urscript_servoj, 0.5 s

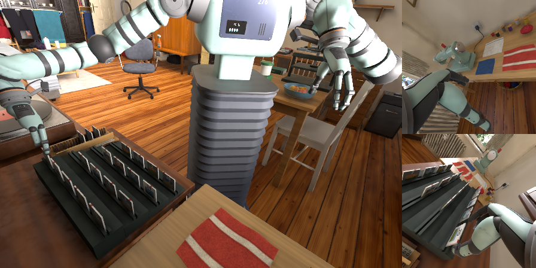R joints -5 54 24 68 116 -93 -49, 316 -600 877, 1 0 -100, 77 63 0, 40, tips 13 3 104, 13 75 105, 5 37 62. L joints 49 40 -41 136 94 -147 131, 390 113 1060, 0 0 -100, -100 0 0, 81, tips 13 10 103, 18 -89 104, 3 -90 105. Torso joints 329. Base. Camera 807 -256 1217, -84 15 -52, 13 99 7
servoj([-0.0870, 0.9435, 0.4249, 1.1814, 2.0229, -1.6313, -0.8631]) # right
rq_move(130) # right
set_thumb([0.013, 0.003, 0.104]) # right
set_index([0.013, 0.075, 0.105]) # right
set_middle([0.005, 0.037, 0.062]) # right
servoj([0.8542, 0.6946, -0.7238, 2.3684, 1.6327, -2.5590, 2.2887]) # left
rq_move(0) # left
set_thumb([0.013, 0.010, 0.103]) # left
set_index([0.018, -0.089, 0.104]) # left
set_middle([0.003, -0.090, 0.105]) # left
set_torso([0.329])
set_base([0.000, 0.000, 0.0000])

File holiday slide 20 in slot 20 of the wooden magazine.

servoj([-0.0371, 0.9586, 0.3981, 1.1149, 2.0561, -1.6905, -0.9108]) # right
rq_move(128) # right
set_thumb([0.012, 0.003, 0.104]) # right
servoj([0.8556, 0.6952, -0.7245, 2.3685, 1.6349, -2.5596, 2.2904]) # left
set_base([0.000, 0.000, 0.0004])
